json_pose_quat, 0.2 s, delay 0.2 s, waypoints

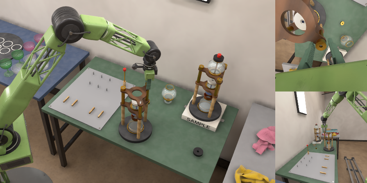R 881 -22 319, 0 0 -100, 30 95 0, 42. Base. Camera 293 -1223 1556, 29 66 -69, 93 -37 4
{"arm": {"position": [0.881, -0.022, 0.319], "rotation": [0.002, 0.150, 0.989, -0.001], "gripper": 0.042}, "base": [0.000, 0.000, 0.000]}

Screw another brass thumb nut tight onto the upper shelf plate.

{"arm": {"position": [0.880, -0.023, 0.318], "rotation": [0.001, 0.152, 0.988, 0.000], "gripper": 0.021}}
